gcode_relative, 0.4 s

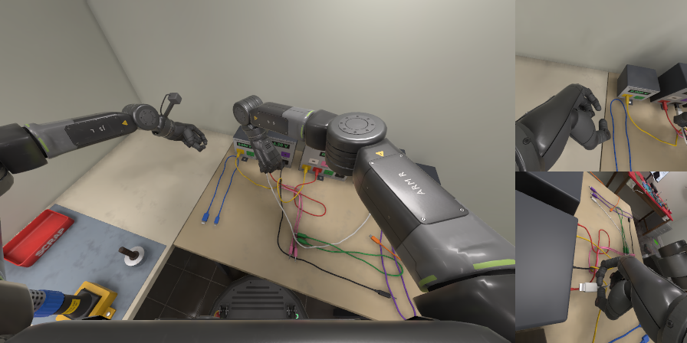R 500 -33 865, 4 11 -99, -71 -70 -11, 0, tips 16 38 107, 25 50 108, 7 45 63, -10 43 56, -22 42 51. L 564 188 911, -23 -64 -74, -94 -6 34, 9, tips 18 -30 107, 18 -64 108, 7 -44 75, -10 -40 66, -21 -39 59. Base. Head 0 50. Camera 88 2 1383, 61 0 -79, 0 -100 0

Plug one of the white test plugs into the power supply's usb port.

T1 G91 G1 X6.2 Y-2.0 Z-0.7 A0.0 B-0.2 C-0.2 S0.6
T2 G91 G1 X0.0 Y0.0 Z0.0 A0.0 B0.0 C0.0 S9.0
